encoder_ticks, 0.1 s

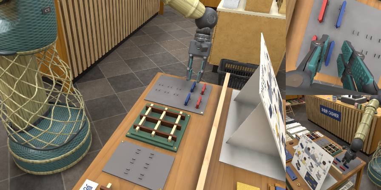R joints 112 -9 15 54 -34 -68 121, 961 -67 64, 0 -37 -93, -100 1 0, 28. Torso joints 599. Camera 1062 -937 575, -29 76 -58, 93 36 2
3320,1942,2221,2662,1656,1273,3429,28,599

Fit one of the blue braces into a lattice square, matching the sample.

3319,1941,2220,2660,1659,1273,3435,28,599
